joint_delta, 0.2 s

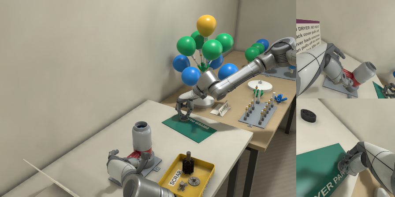R joints 65 66 -90 98 47 -33 57, 713 -319 26, 0 0 -100, 97 25 0, 3, tips 17 41 134, 26 58 135, 6 62 135, -11 43 69. L joints 17 52 -33 118 17 -27 114, 646 186 152, 32 -88 -34, -94 -34 0, 55, tips 11 -2 134, 16 -100 135, 6 -47 80, -11 -44 71. Torso joints 695. Base. Camera 158 702 735, 54 -70 -46, -80 -59 -4

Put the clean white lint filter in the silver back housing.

R515509499512520493487497t500506498i499497499m500495498r500500498 L500500500500500500500501t500500500i500500500m500500499r500500499 B500500500
